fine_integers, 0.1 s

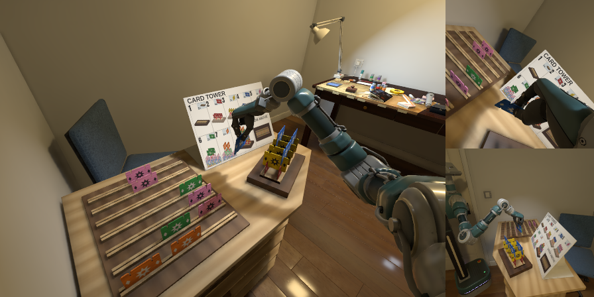R 399 -541 197, 5 -2 -100, 97 -25 5, 0, tips 14 38 125, 23 49 125, 7 51 125, -10 42 56, -22 42 51. Base. Camera 253 30 544, 29 -78 -56, -93 -36 2
39919,-54121,19698,24486,19027,421,0,1448,3755,12471,2254,4889,12512,685,5063,12505,-1004,4228,5613,-2178,4189,5124,0,0,0

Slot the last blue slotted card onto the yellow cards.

35453,-57135,20133,24308,19408,271,0,1682,5191,12010,2158,4494,12249,604,4524,12232,-1054,4182,5662,-2126,4146,5155,1,-2,-1
